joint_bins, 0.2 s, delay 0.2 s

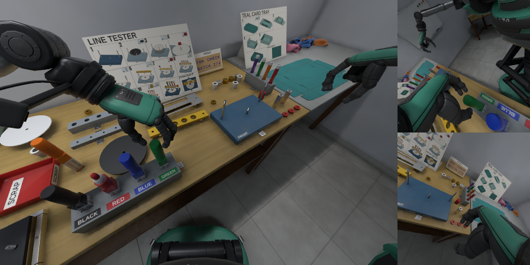R joints 123 93 -95 109 92 -70 5, 488 -416 201, -1 0 -100, 98 21 -1, 46, tips 15 16 124, 24 77 125, 6 77 126, -10 41 66, -22 39 59. L joints 105 69 -82 131 117 -64 -30, 354 98 165, -2 -2 -100, 0 100 -2, 38, tips 15 -20 124, 24 -73 125, 6 -73 125, -10 -41 64, -22 -40 58. Torso joints 188. Base. Camera 168 -2 426, 63 -2 -78, -3 -100 1

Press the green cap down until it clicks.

128 128 128 128 128 128 128 124 128 128 128 128 128 128 128 128 128 128 128 128 128 128 128 136 121 121 128 125 133 135 100 128 128 128 128 128 128 128 128 128 128 129 129 128 128 128 129 128 128 128
